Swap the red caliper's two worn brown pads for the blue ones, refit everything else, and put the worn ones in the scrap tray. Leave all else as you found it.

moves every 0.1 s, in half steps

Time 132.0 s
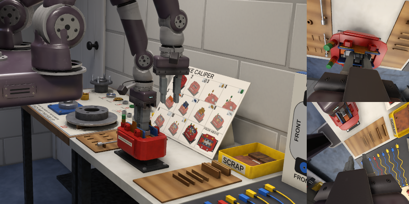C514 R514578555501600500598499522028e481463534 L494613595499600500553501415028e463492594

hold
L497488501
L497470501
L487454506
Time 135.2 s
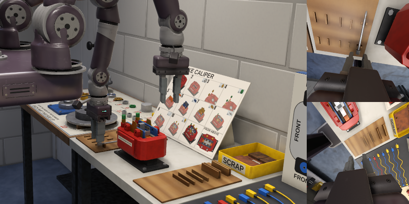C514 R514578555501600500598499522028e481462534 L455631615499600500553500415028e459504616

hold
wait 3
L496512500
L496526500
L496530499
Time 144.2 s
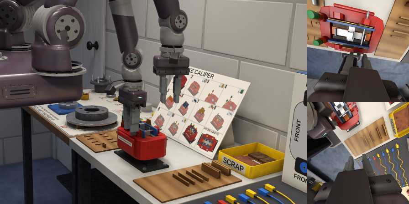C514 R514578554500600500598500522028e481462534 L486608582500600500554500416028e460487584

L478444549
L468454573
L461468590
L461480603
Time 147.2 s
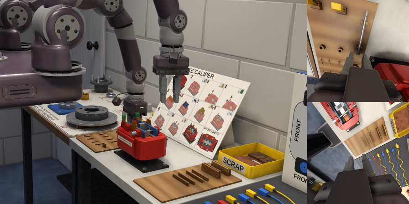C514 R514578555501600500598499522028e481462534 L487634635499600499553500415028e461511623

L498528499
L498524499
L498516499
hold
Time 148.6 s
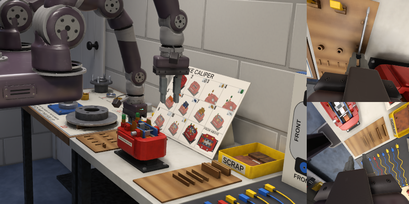C514 R514578555501600500598499522028e481462534 L487633635499600499554500416013e461511623

L477442478
L457446461
L441454444
L430462433
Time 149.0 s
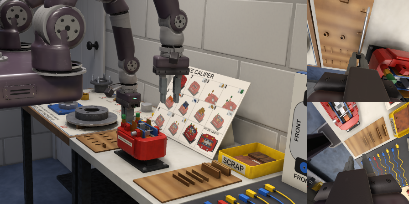C514 R514578555500600500598500522028e481462534 L479622627500600500554500416013e458498619

L423468428
L420470427
L420472425
L420472425
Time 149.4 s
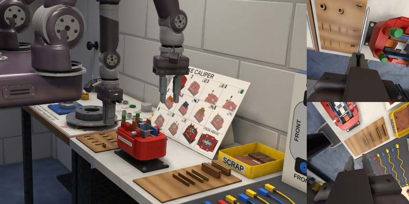C514 R514578555500600500598500522028e481462534 L463615612500600500554500416013e455488610

L424474422
L429476415
L443484412
L464496412
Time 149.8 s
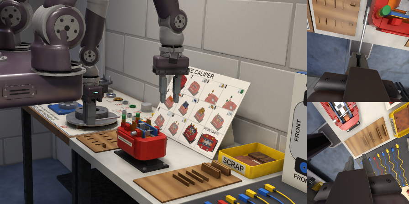C514 R514578555501600500598499522028e481462534 L449611595499600501554501416013e451483595

L490508418
L513516425
L526518446
L529514471
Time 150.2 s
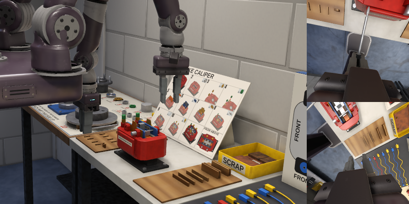C514 R514578555501600500598499522028e482462534 L450613580499600500554501416013e453486580

L522508489
hold
hold
L498498499
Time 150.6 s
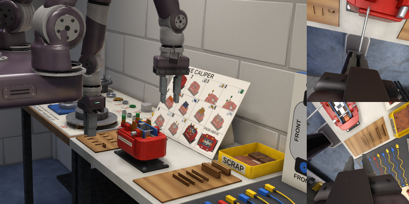C514 R514578555501600500598499522028e481462534 L453615579499600500554500416013e453487579

hold
hold
hold
hold
hold
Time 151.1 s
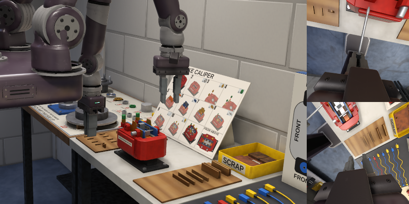C514 R514578555500600500598499522028e482462534 L454615579499600500554500416013e454487579

L500500504501502498500
L505500509
L511500511
L515498510
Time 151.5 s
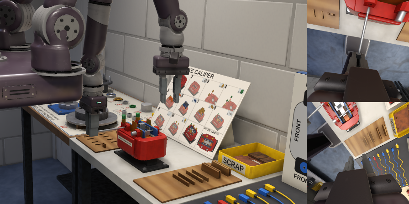C514 R514578555501600500598499522028e482462534 L455615581499600500553500415013e454487581

L517498511
L515498510
L513498510
L517498511
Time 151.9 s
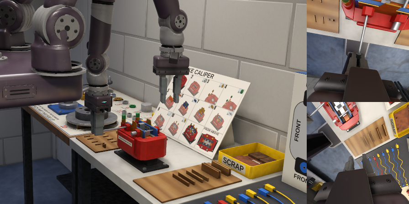C514 R514578555501600500598499522028e481462534 L459615583500600500553500415013e455487583

Re498500499 L520498515e514502514
L524500516e515502517
L526500517e510502517
Re498500499 L527498518e513502516
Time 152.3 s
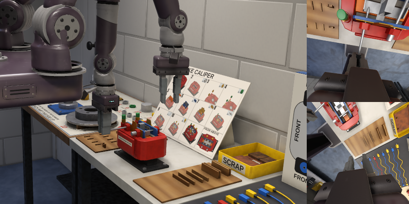C514 R514578555501600500598499522028e481463534 L465615586499600500553500415013e457488586

Re498500499 L525498519e519500516
L524498516
L520498515
L517498511
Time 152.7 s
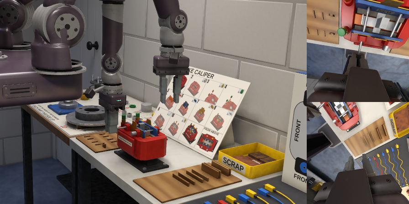C514 R514578555501600500598499522028e481463534 L470615590499600500553500415013e460488590

L515498510
L515498510
L515498510
L515498510
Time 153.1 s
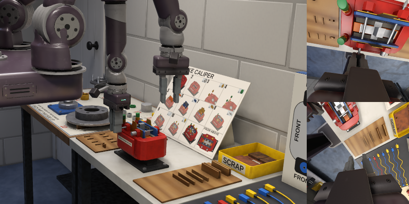C514 R514578555501600500598499522028e481463534 L474615592500600500553500415013e461488591

L515498510
L513498512
L513498512
L511498509
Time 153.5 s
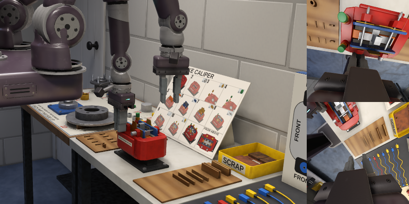C514 R514578555501600500598499522028e481463534 L477615594500600500553500415013e461489593

L507498505
hold
hold
L498498499500500500515
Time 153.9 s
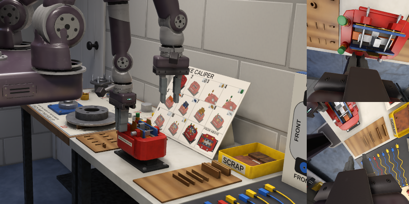C514 R514578555501600500598499522028e481463534 L477615594499600500553500415015e461489594

hold
hold
hold
L497496501
L497482501
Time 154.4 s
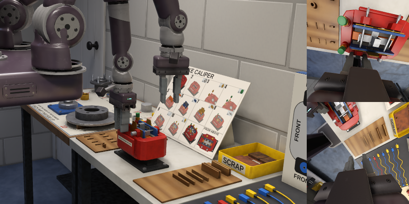C514 R514578555501600500598499522028e481463534 L478614594499600500553500415028e461489594

L499462502500502500500
L500444506500506500500
L504434517500510500500
L507440531500520500500
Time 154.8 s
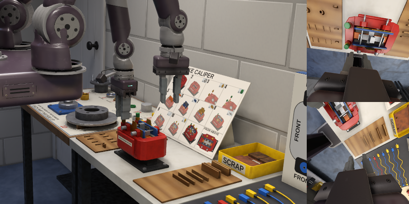C514 R514578555500600500598499522028e481463534 L479602597500600500548500413028e457480595

L513454542500528500500
L514472551502532501500
L519484555502536501500
L518496557500538500500
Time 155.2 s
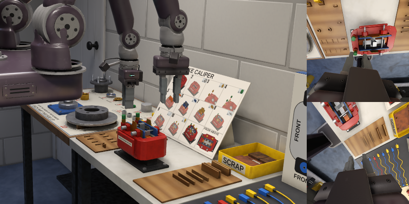C514 R514578555501600500598499522028e481463534 L482597607499600500525500403028e454476601

L518502557500538500500
L518508557502538501500
L520512558502538501500
L518516557501538498500
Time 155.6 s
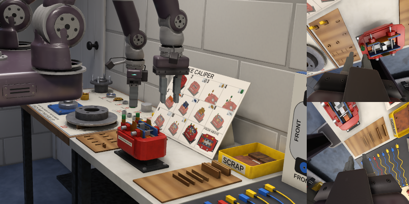C514 R514578555501600500598499522028e481463534 L487600620499600499498499400028e455480609

L518518557501538498500
L518522557503538499500
L518526557502538501500
L519530555500538500500
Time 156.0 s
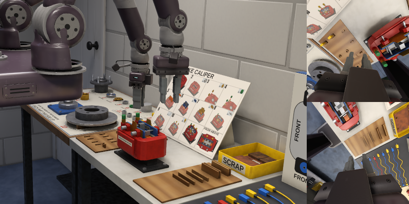C514 R514578555501600500598499522028e481463534 L491605632499600499470499405028e457487617

L519530555501536498500
L519532555501536498500
L519532555501538498500
L519532555503538499500
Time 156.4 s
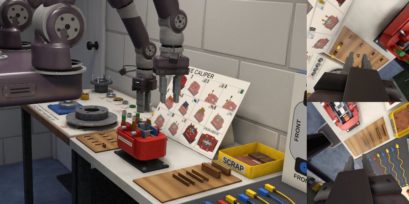C514 R514578555501600500598499522028e481462534 L495612644499600499445499416028e459497624

L517532554503538499500
L519534555501538498500
L519536555501536498500
L518538552501534498500
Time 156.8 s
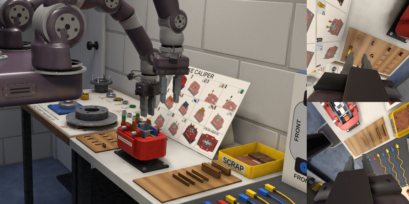C514 R514578555501600500598499522028e481462534 L499620656499600499425499434028e459509631

L515536547503532499500
L512534535503524499500
L507530520501514498500
L503518508
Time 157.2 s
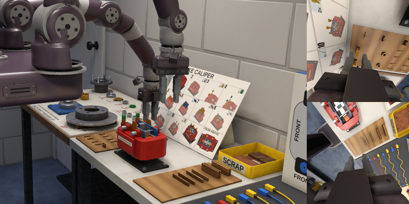C514 R514578555501600500598499522028e481462534 L502627662499600499415499447028e459521634

hold
hold
hold
hold
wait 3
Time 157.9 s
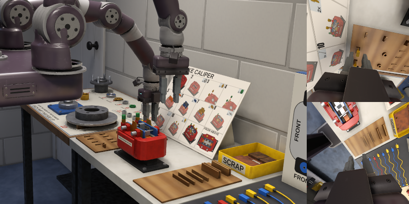C514 R514578555501600500598499522028e481462534 L502627662500600499416499446028e459522634

L499510497502500501500
L499522497
L498526499
L498522499
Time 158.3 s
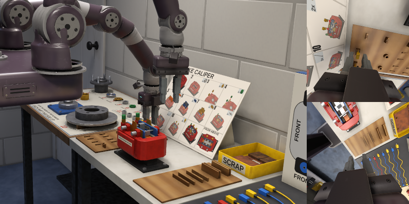C514 R514578555501600500598499522028e481462534 L502631662499600500416499446028e459526634

L498514499
hold
hold
hold
hold
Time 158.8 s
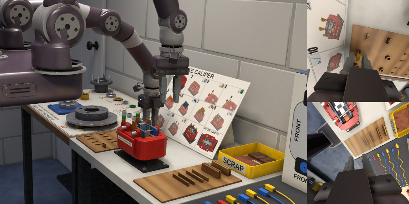C514 R514578555501600500598499522028e481462534 L502633662499600500416499446028e459528634

L498498499500500500472
hold
hold
hold
L497496497
